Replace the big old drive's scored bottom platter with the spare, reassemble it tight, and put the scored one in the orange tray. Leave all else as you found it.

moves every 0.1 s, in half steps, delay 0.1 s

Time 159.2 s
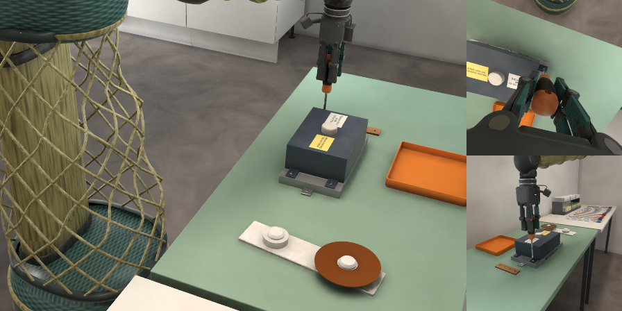C533 R566677618500600500541500591031e485589535

R500502500498508501500
R500504500498512500500
R498504500498490500500
R498504500498460500500e502504499
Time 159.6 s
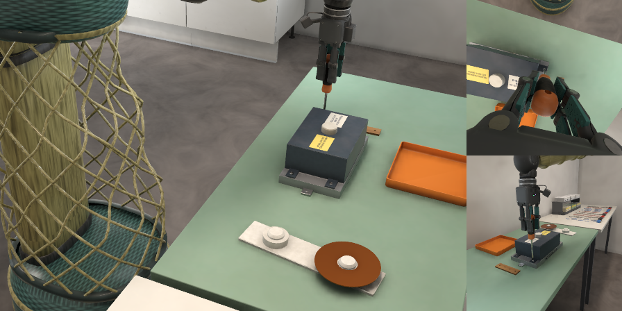C533 R566677619500600500544500590031e485589535

R500504500498430500500
R500504500498410501500e501502502
R500504502498402501500
R500504502498400500500e500500500
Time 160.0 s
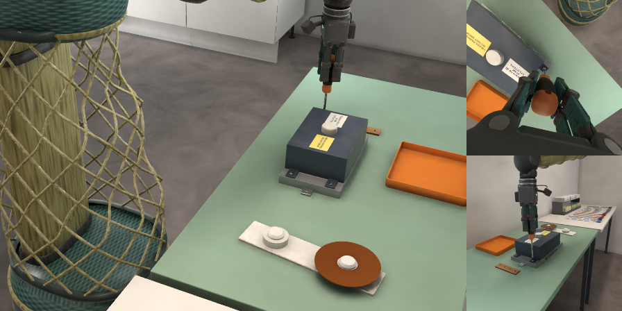C533 R566677619500600500490500600030e485589535

R500504500500400500500e500506500
R498504500500400500500e500504500
R498504500500400500500e500500500
R498504501498402500500e500502500
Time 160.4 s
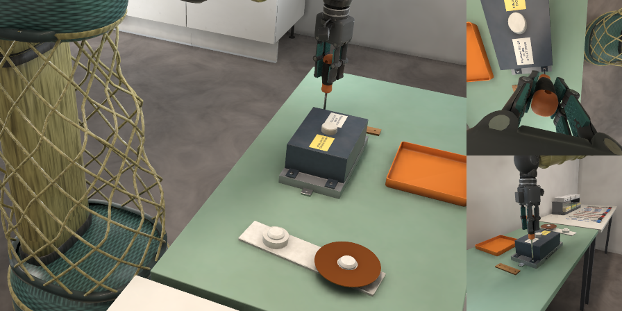C533 R566677619500600500424500565030e485589535

R498504501498400500500
R500504500500400500500e500500500
R500504500500400500500e500506500
R498504500500400500500e499502498
